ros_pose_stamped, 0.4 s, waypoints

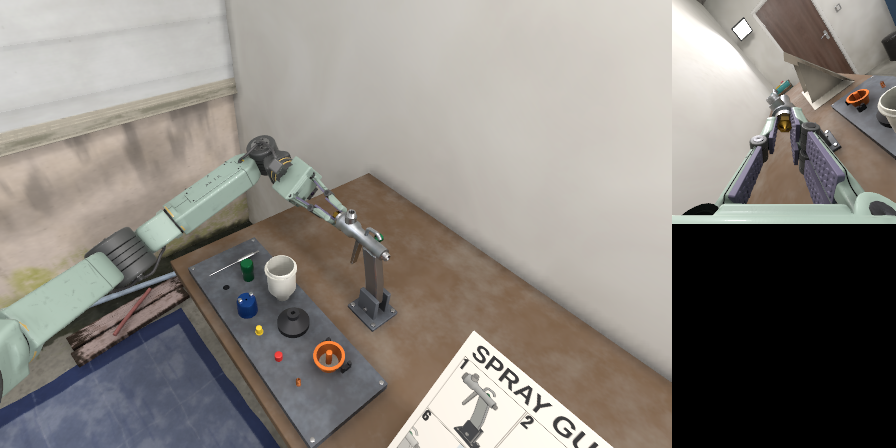R 815 81 986, 10 -100 -1, -76 -7 -65, 16. Base. Camera 479 -380 1466, 45 60 -67, 83 -56 5
pose: {position: {x: 0.8151, y: 0.0806, z: 0.9857}, orientation: {x: 0.329, y: -0.629, z: 0.653, w: 0.263}}
gripper: {position: 0.0160}
base: {forward: 0.0000, left: 0.0000, turn_left: 0.000}

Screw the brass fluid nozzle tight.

pose: {position: {x: 0.8143, y: 0.0810, z: 0.9846}, orientation: {x: 0.292, y: -0.649, z: 0.665, w: 0.228}}
gripper: {position: 0.0091}
base: {forward: 0.0001, left: 0.0000, turn_left: 0.000}
